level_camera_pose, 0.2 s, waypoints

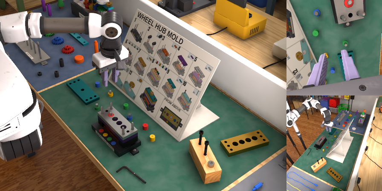R -113 842 1096, -8 99 9, -80 -2 -60, 28. Base. Camera 1861, 0 64 77, 100 0 0
R472710524492599509420498440028 B500500500

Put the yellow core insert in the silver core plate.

R470724543499600501420499440028
